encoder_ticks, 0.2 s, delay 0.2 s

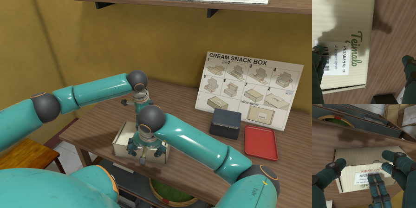R joints 59 37 -46 124 -126 98 163, 406 -48 115, 28 21 -94, -15 97 18, 60, tips 0 -39 146, 12 38 147, -12 38 147. L joints 83 22 -59 71 60 -90 -118, 571 -1 110, 24 0 -97, 97 2 24, 126, tips 0 75 145, 12 -74 147, -12 -74 147. Torso joints 478. Base. Camera -38 -223 676, 77 22 -59, 25 -97 -4
2715,2474,1529,3454,618,3168,3897,60,0,-39,146,12,38,147,-12,38,147,2994,2296,1382,2851,2730,1024,704,126,0,75,145,12,-74,147,-12,-74,147,478,0,0,2048

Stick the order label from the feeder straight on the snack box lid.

2715,2474,1529,3453,618,3168,3897,60,0,-39,146,12,38,147,-12,38,147,2986,2292,1377,2844,2724,1035,702,126,0,75,145,12,-74,147,-12,-74,147,478,0,0,2048
